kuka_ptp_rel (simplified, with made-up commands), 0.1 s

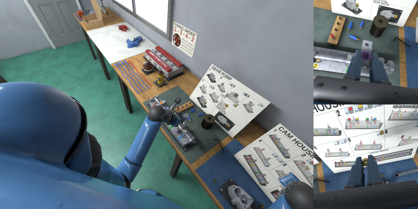R joints 14 -8 140 -14 -92 -164, 442 -362 244, 55 -39 -74, -58 -81 0, 12. L joints -1 -4 125 18 -80 159, 527 141 201, 64 -31 -71, -44 -90 1, 22. Torso joints 776. Base. Camera 96 39 846, 54 32 -78, 51 -86 0

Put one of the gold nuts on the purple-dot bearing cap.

R: GRIP(0.1)
L: PTP_REL {A1 -0.09, A2 -0.33, A3 -1.67, A4 0.08, A5 1.61, A6 -0.77}
L: GRIP(0.0)
